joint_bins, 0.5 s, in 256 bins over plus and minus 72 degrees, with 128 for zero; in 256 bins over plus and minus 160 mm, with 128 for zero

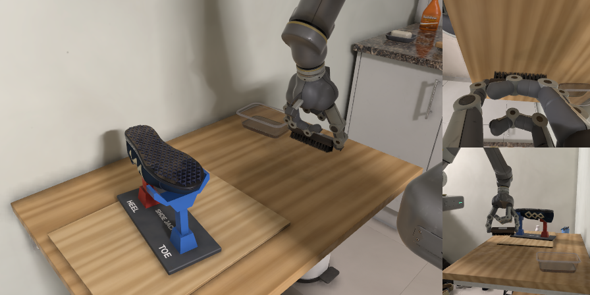R joints -21 27 -24 125 -28 31 -1, 510 -92 142, 8 -33 -94, 98 17 2, 112, tips 0 -62 183, 30 -25 119, 0 73 180, -30 -25 119. Torso joints 782. Base. Camera -43 613 588, 70 -52 -49, -60 -80 -1

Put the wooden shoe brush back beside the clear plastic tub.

108 168 106 121 104 106 176 163 128 128 128 128 128 128 128 128 128 128 128 128 127 128 128 128
